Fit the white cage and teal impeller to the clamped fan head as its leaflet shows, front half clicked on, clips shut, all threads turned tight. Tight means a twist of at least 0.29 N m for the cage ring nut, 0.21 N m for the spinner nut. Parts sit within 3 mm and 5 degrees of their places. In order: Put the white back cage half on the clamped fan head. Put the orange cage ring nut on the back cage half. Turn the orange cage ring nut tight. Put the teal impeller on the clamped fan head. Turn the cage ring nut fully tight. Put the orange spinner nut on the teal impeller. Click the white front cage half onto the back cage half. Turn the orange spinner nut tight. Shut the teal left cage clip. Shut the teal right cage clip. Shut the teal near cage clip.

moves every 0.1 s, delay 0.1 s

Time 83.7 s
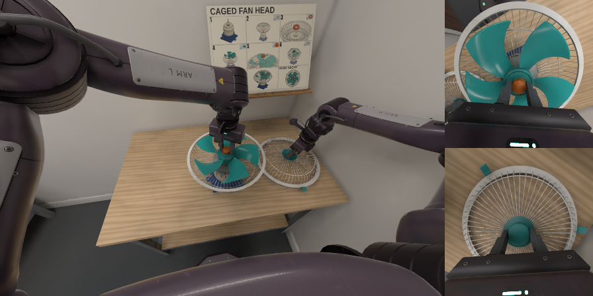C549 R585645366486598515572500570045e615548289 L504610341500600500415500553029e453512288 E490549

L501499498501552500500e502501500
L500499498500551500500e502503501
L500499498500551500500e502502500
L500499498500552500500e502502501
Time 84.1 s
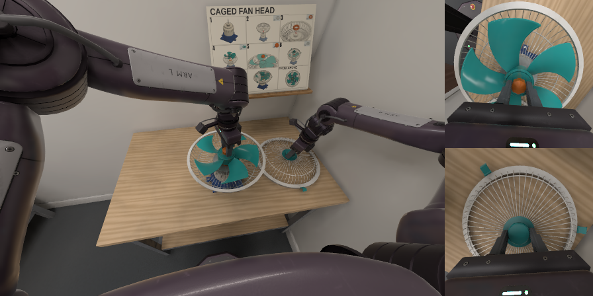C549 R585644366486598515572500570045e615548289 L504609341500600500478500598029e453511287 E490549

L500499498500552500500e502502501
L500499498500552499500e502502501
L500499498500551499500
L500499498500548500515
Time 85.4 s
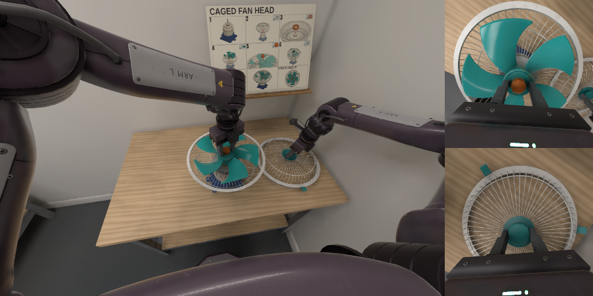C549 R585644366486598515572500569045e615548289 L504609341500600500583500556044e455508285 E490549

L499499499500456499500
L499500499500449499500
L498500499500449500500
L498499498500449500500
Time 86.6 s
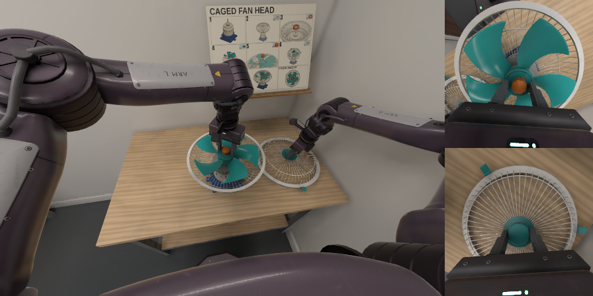C549 R585644366486598515572500570045e615548289 L504609341500600500403500525044e448522293 E490549

L499499498500449500500e503502500
L499500498500449499500e503502501
L499500499500449499500e503500500
L498499499500449500500e504502501
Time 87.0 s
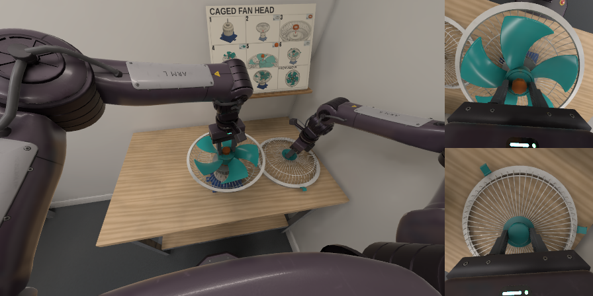C549 R585644366486598515572500570045e615548289 L504610341501600500414501450044e447521293 E490549

L498499498500449500500e504503501
L499499498500449500500e504501500
L499499498500449500500e505500500
L499499498500449500500e504502501
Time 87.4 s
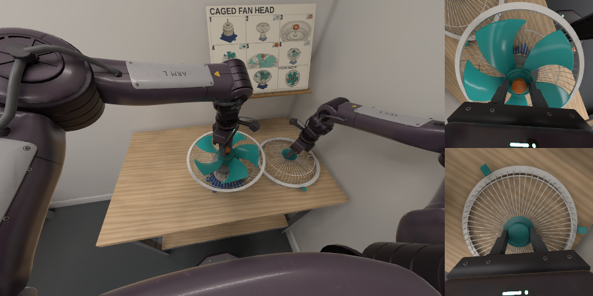C549 R585645366486598515572500569045e615548289 L504609341500600501474501403044e447522293 E490549

L499500498500449500500e504502500
L499500499500449499500e504501500
L499499498500448499500e503503501
L498499498499448500500e503503501
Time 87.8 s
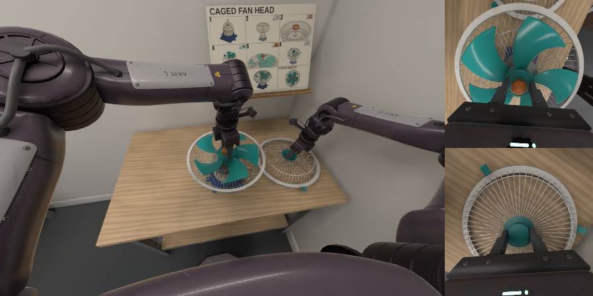C549 R585644366486598515572500569045e615548289 L504609341500600501550500413044e447521293 E490549

L498499498499449500500e505501500
L499499499500449500500e503503501
L499500498500452500460
L499500498500468499460
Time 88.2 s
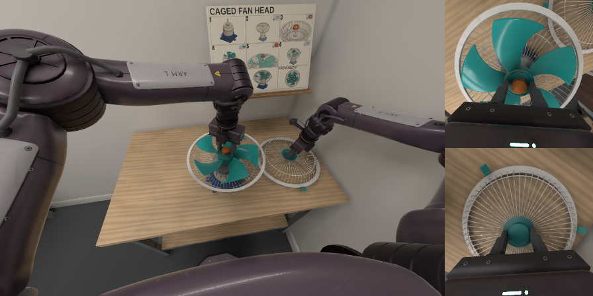C549 R585645366486598515572500569045e615548289 L504610341500600500596500472044e447523294 E490549

L498499498500486499460
L498499498500496500500
L499499498500499500462
hold
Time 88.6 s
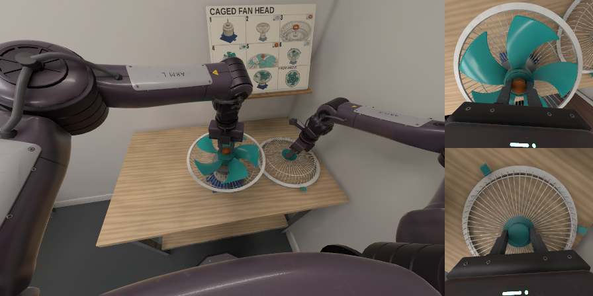C549 R585645366486598515572500570045e615548289 L504609341501600500599499485029e446524294 E490549

hold
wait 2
L499499498500522500500e508493497
L499500498501544500500
L499500498501551500500
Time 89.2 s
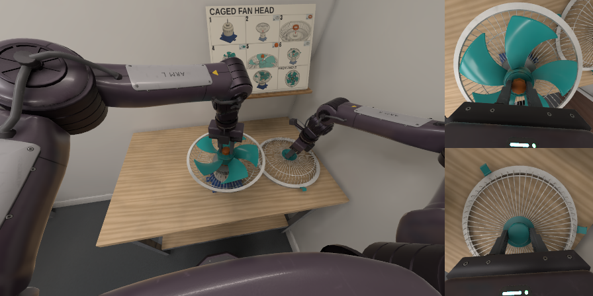C549 R585645366486598515572500569045e615548289 L504610341501600500593499463029e447521293 E490549

L499500498500551501500
L499500498501551501500e513488493
L499500499501551500500
L499500499501551500500
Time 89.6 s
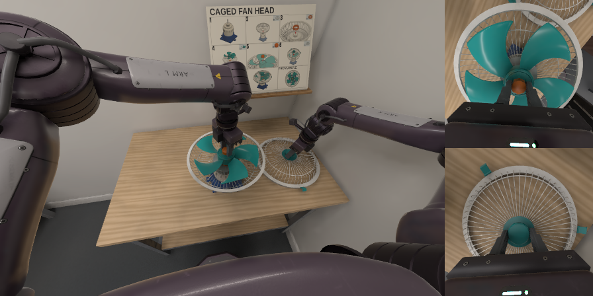C549 R585644366486598515572500570045e615548289 L504609341501600500539499408029e450516290 E490549

L499500499501551500500
L499500499501551500500
L499500499502551500500e506496497
L499500499502551500500e504500499
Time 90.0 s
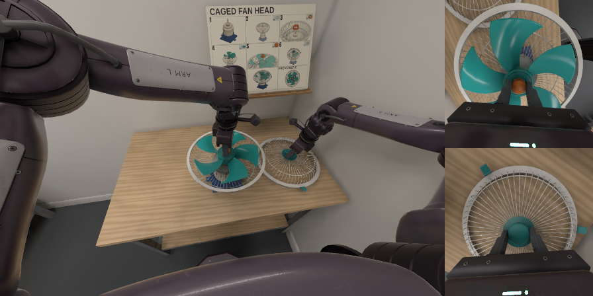C549 R585644366486598515572500569045e615548289 L504609341500600499463499407029e453512288 E490549

L499499499501551500500e503501500
L499499498501551499500e501502501
L499499498501551499500e500502502
L499499498501551499500e501502501
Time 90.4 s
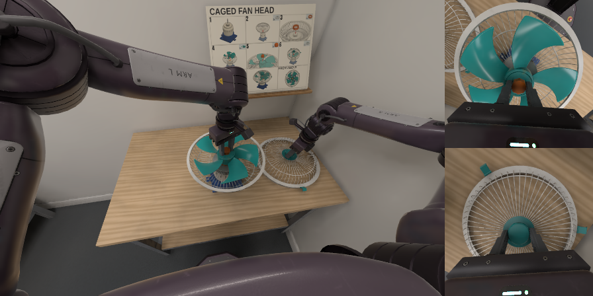C549 R585644366486598515572500570045e615547289 L504609341500600499408499460029e453512287 E490549

L499499498501551499500e502501500
L499499498501551499500e501502501
L499499498500551499500e501503502
L499499498500551499500e502503502
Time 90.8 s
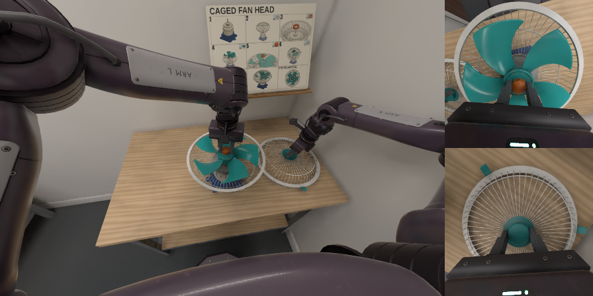C549 R585644366486598515572500570045e615547289 L504609341500600500407499536029e453511287 E490549

L499499498500551499500e501503502
L499499498500551499500e502503502
L499499498500551500500e503502501
L499499498500551500500e503503502
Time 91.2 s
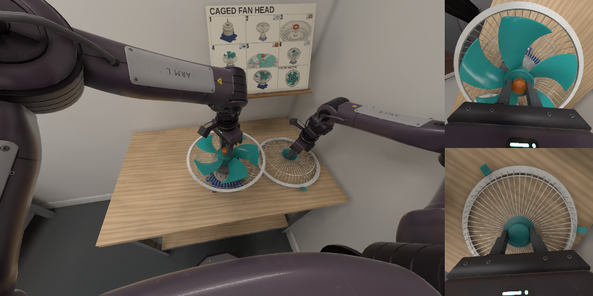C549 R585644366486598515572500570045e615547289 L504609341500600500459500591029e452511287 E490549

L499499498500551500500e503503502
L499499498500551500500e504503501
L499499498500551500500e503503501
L499499498500551500500
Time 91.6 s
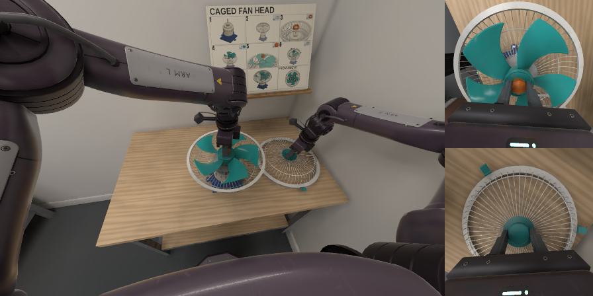C549 R585644365486598515572500570045e615547289 L504609341500600500535500594029e452511287 E490549

L499499498500548500515
L499499498500532500500
L499499498500514500500
hold
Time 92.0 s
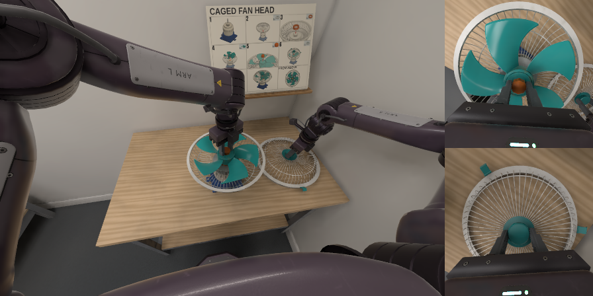C549 R585644366486598515572500570045e615548289 L504610341500600500581500559029e455509285 E490549

hold
hold
hold
hold
L499499499500479500500
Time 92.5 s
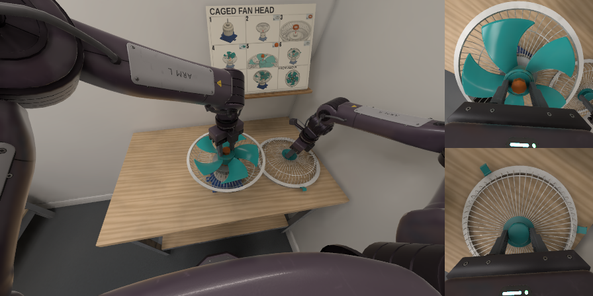C549 R585644366486598515572500569045e615548289 L504609341500600500581500558044e455509285 E490549

L499499499500457500500
L498500498500449500500
L499500498500449500500
L499499498500449500500
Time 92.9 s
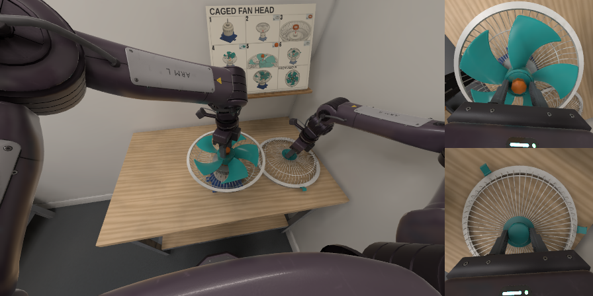C549 R585644366486598515572500570045e615548289 L504609341500600500524500597044e451513288 E490549

L499499498500449500500
L499500499500449500500
L499500499500449500500
L499499498500449500500
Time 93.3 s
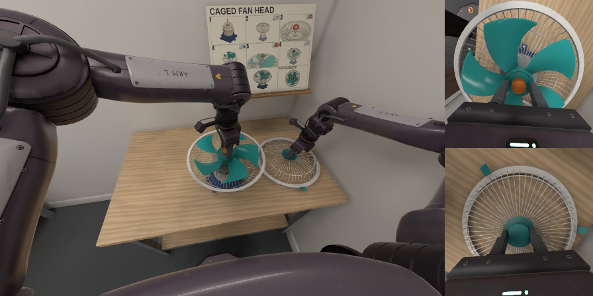C549 R585644366486598515572500569045e615548289 L504610341500600500448500585044e448519292 E490549

L499499498500450500500e501509504
L499499498500449500500
L499499498500449500500e502503501
L499500498500449500500e505498499
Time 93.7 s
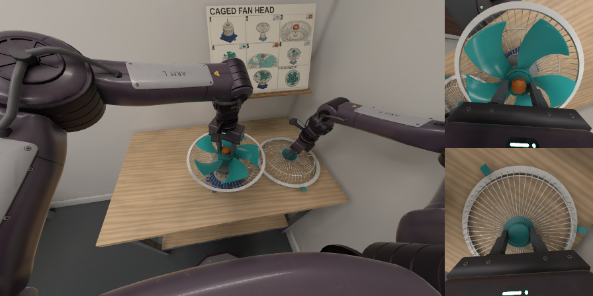C549 R585644366486598515572500570045e615548289 L504610341501600500403500524044e447522293 E490549

L499499498500449500500e506498499
L499499498500449500500e504503501
L498499499500449500500e504503501
L498500499500449500500e505501500
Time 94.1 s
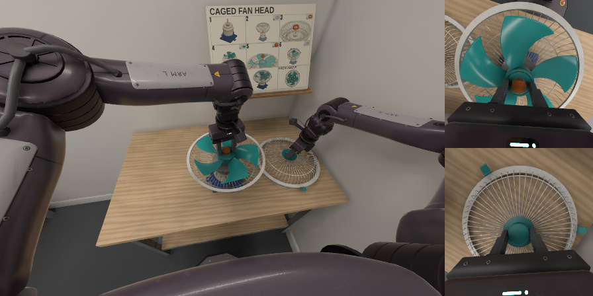C549 R585644366486598515572500570045e615548289 L504609341500600500414500449044e447522293 E490549

L499500498500449500500e504502501
L499499498500449500500e504502501
L499499498500449500500e504501500
L499499498500449500500e504503501
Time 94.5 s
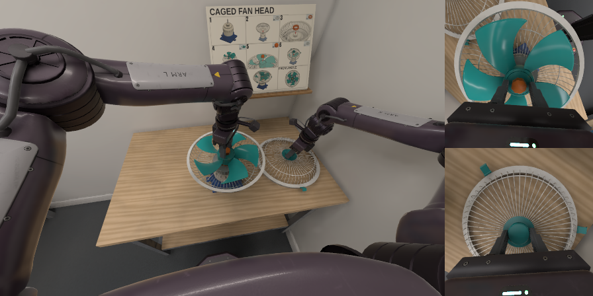C549 R585645366486598515572500570045e615548289 L504610341500600500475500403044e447522293 E490549

L499499498500449500500e503502500
L499499499500449499500e504501500
L499499499500449499500e503503501
L498499498500449500500e504502501
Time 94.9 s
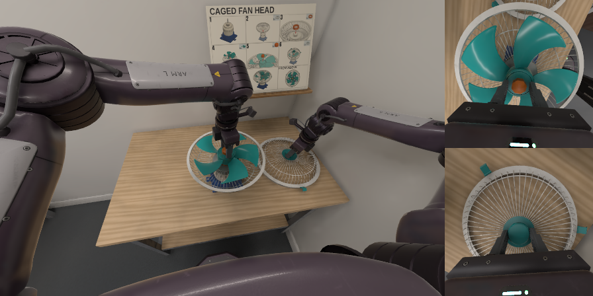C549 R585644366486598515572500570045e615548289 L504609341500600500551500414044e447522293 E490549

L499500498500449500500e505501500
L499500498500449500500e504503501
L499499498500452500460
L499499498500468499460
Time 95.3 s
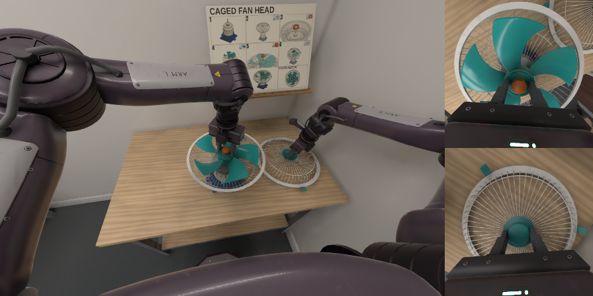C549 R585644366486598515572500570045e615548289 L504609341500600500596500473044e447523294 E490549

L498500498500486499460
L498500498500496500500
L499499498500499500464
hold
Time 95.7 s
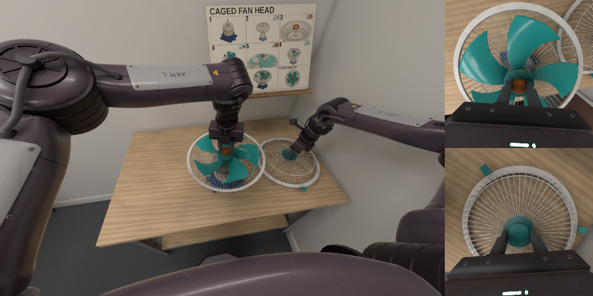C549 R585644366486598515572500570045e615548289 L504610341501600500599500485029e446524294 E490549

hold
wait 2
L499499498500522500500
L499499498500544501500e510490495
L499499498500551501500
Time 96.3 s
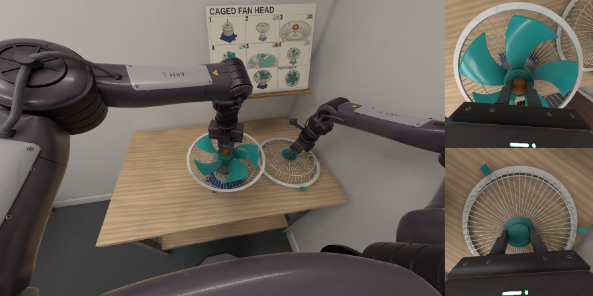C549 R585644366486598515572500569045e615548289 L504610341500600500593500463029e447522293 E490549

L499499498501551500500e510486493
L498499498501551500500
L498499498501551501500
L498499498501551501500
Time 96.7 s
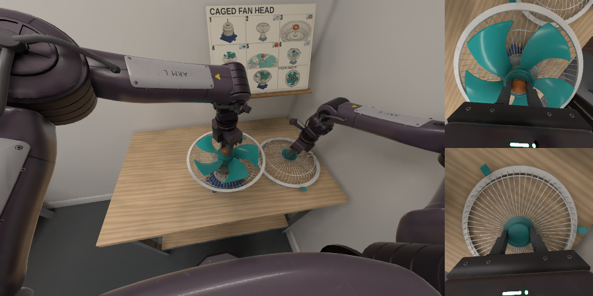C549 R585644366486598515572500570045e615548289 L504610341501600500540500408029e450516290 E490549

L498499498501551501500e512488492
L498499498501551500500
L498499498501551500500e506498498
L498499498501551500500e504503501
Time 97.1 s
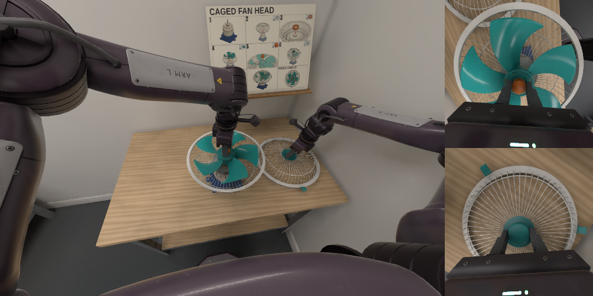C549 R585645366486598515572500570045e615548289 L504610341500600499464500407029e452512287 E490549

L498499498501551500500e503502500
L498499498501551500500e503502501
L498499498501551500500e502503502
L498499498501551499500e502503502
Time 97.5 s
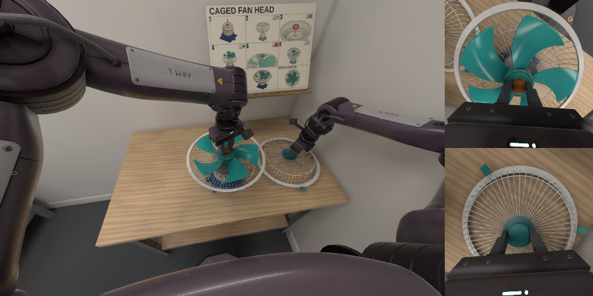C549 R584644365486598515572500570045e615547289 L504610341500600500409500459029e452512287 E490549

L499499498500551499500e502503502
L499499498500551500500e503502501
L499499498500551499500e503502501
L498499498500551499500e502502501
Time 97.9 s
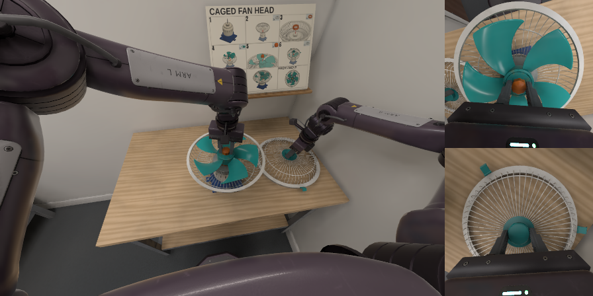C549 R585645366486598515572500569045e615548289 L504610341500600500407500536029e453511287 E490549

L498499498500551500500e501504502
L498499498500551500500e502504502
L498499498500551500500e503503502
L499499498500551500500e504502501
